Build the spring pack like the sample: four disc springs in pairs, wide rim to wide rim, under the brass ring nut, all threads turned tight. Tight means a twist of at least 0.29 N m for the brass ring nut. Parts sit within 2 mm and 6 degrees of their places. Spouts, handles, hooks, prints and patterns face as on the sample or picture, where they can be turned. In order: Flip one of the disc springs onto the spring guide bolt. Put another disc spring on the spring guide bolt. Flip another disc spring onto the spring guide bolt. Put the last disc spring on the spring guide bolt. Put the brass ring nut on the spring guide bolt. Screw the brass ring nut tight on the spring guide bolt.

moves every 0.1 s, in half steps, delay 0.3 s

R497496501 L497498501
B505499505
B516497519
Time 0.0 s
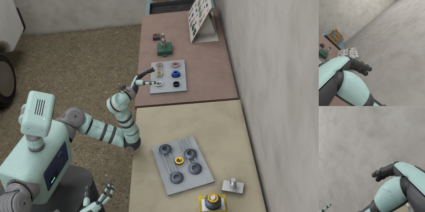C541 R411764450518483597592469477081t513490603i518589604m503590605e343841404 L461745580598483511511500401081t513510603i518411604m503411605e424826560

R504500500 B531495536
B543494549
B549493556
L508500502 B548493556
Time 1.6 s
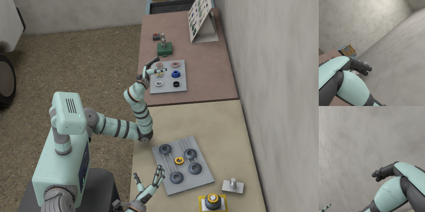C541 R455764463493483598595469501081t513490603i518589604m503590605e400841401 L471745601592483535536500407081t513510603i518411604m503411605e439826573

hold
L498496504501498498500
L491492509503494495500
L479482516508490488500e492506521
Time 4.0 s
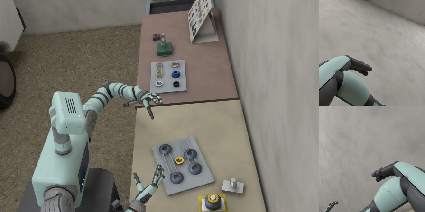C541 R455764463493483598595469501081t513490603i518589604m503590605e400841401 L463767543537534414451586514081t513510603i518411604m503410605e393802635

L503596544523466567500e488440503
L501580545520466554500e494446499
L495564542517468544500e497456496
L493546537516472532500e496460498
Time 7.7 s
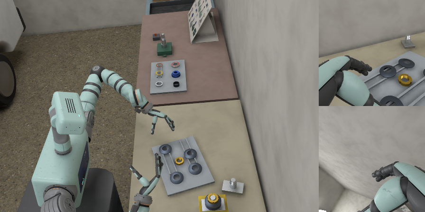C541 R455747460468432566592494538081t513490603i518589604m503590605e403829391 L464813562507582443401501488081t513510603i518411604m503410605e385776637

Re500492496
hold
hold
hold
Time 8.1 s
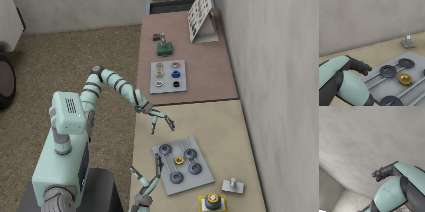C541 R455747460468432566592494538081t513490603i518589604m503590605e401823386 L464814562507582443401501488081t513510603i518411604m503410605e385776637

hold
R502496496504496506500
R511492492509492513500
R519488489516486523500
R528486484522482533500
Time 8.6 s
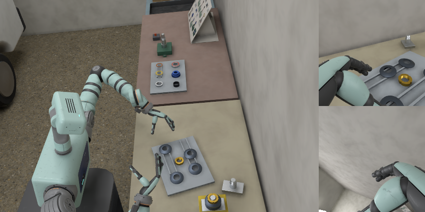C541 R455747460468432566592494538081t513490603i518589604m503590605e401822385 L464814562507582443401501488081t513510603i518411604m503410605e385776637

R534484481528476543500
R543486476533470551500
R552488474538466559500
R561492474546460565500
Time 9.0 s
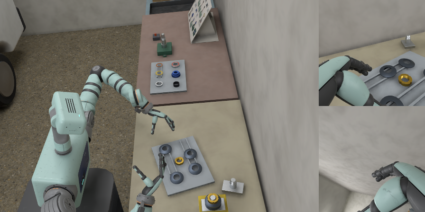C541 R460745457475420555588505548081t513490603i518589604m503590605e403822386 L464814562507582443401501488081t513510603i518411604m503410605e385776637

R567498477552456572500
R575508478556450576500
R578516482565446582500
R578526491571442588500
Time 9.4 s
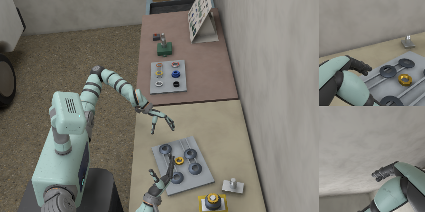C541 R473742451504403525565522573081t513490603i518589604m503590605e406821388 L464814562507582443401501488081t513510603i518411604m503410605e385776637

R575534501576438590500
R571542510580438592500e528486516
R565548522584436596500e527482513
R553548532591436602500e530482517
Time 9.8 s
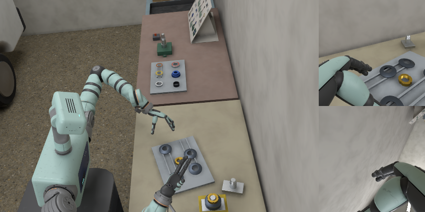C541 R492747447560420493517504599081t513490603i518589604m503590605e412820392 L464814562507582443401501488081t513510603i518411604m503410605e385776637

R541548544594436603500e529484518
R528544552596440604500e529482518
R517536557595444606500e529480518
R506526561594446608500e530480521
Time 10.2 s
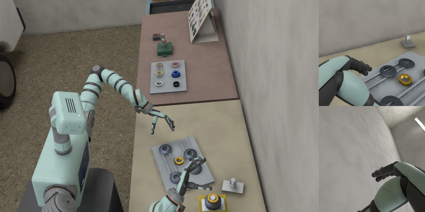C541 R509760452599487504490442581081t513490603i518589604m503590605e418818396 L464814562507582443401501488081t513510603i518411604m503410605e385775637

R497516561593450611500e529480523
R489506559588454612500e527478522
R486500556584458612500
R484494552577462613500
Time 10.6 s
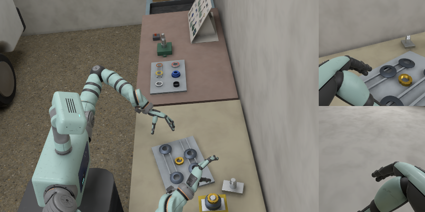C541 R513771467571541558533409524081t513490603i518589604m503590605e424814400 L464814562507582443401501488081t513510603i518411604m503410605e385775637

R484488548569464611500
R484484543561466607500e523482527
R484482539554470604500e522486528
R484482532547474600500e520484523
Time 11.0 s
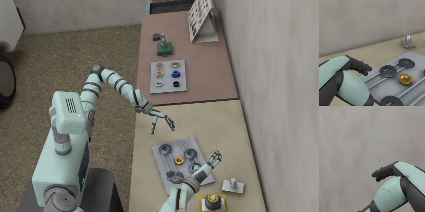C541 R509772481511526596592462500081t513490603i518589604m503590605e430809405 L464814562507582443401501488081t513510603i518411604m503410605e385775637

R486480529539474594500e518482522
R485482526532476586500e516482521
R485482522526478579500e514484518
R484482519522480570500e512484517
